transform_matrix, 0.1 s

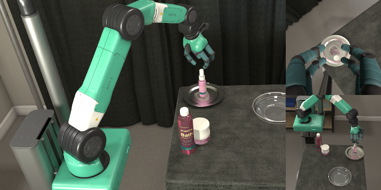R 409 513 168, 17 26 -95, 83 -56 0, 36, tips 18 -26 147, 18 26 147, -18 26 147, -18 -26 147. Camera 521 -832 1001, -22 78 -58, 97 17 -15
matrix: 0.530 0.830 0.173 0.409 0.789 -0.558 0.259 0.513 0.311 -0.001 -0.950 0.168; gripper: 0.036; thumb: 0.018 -0.026 0.147; index: 0.018 0.026 0.147; middle: -0.018 0.026 0.147; ring: -0.018 -0.026 0.147

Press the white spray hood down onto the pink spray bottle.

matrix: 0.513 0.842 0.167 0.402 0.800 -0.540 0.263 0.517 0.311 -0.001 -0.950 0.167; index: 0.018 0.025 0.147
